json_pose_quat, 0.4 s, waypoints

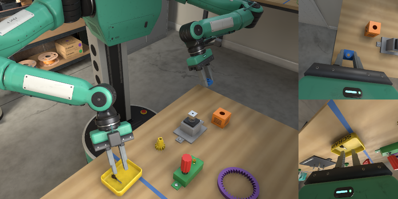R 628 -372 45, 50 -11 -86, 22 98 0, 22. L 506 116 77, 49 10 -86, 18 -98 -1, 29. Base. Camera 1026 -559 630, -63 47 -62, 59 81 0
{"right": {"position": [0.628, -0.372, 0.045], "rotation": [0.266, 0.105, 0.958, -0.027], "gripper": 0.022}, "left": {"position": [0.506, 0.116, 0.077], "rotation": [0.026, -0.962, -0.086, -0.260], "gripper": 0.029}, "base": [0.000, 0.000, 0.000]}

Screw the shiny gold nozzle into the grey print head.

{"right": {"position": [0.632, -0.364, 0.103], "rotation": [0.265, 0.105, 0.958, -0.025]}, "left": {"position": [0.506, 0.117, 0.077], "rotation": [0.028, -0.961, -0.086, -0.262], "gripper": 0.019}}
